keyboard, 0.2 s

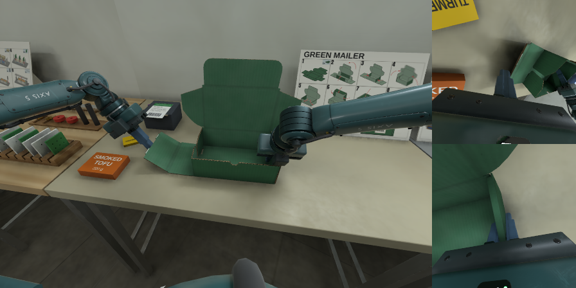R 170 358 384, 7 87 49, 99 0 -14, 9. L -209 333 418, 52 85 -7, 86 -52 5, 0. Base. Head 9 38. Camera 382, 0 62 79, 100 0 0

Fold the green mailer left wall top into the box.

R> x2 L> d17 r3 s2 k2 q2 l8
